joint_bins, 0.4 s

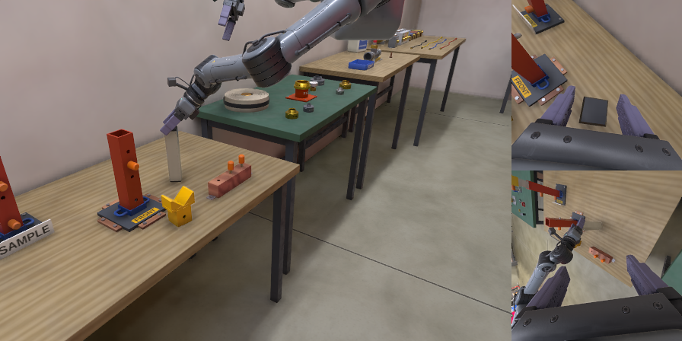R joints 54 74 -34 132 -74 10 -21, 422 -228 480, 31 53 -79, -10 -81 -58, 94. L joints 57 24 -85 85 -29 -61 -68, 620 64 205, 71 3 -71, 4 -100 0, 69. Torso joints 518. Base. Camera 391 1250 629, -5 -89 -45, -100 6 1

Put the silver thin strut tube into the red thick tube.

128 128 128 128 128 128 128 255 128 122 108 110 152 139 123 80 128 128 128 128
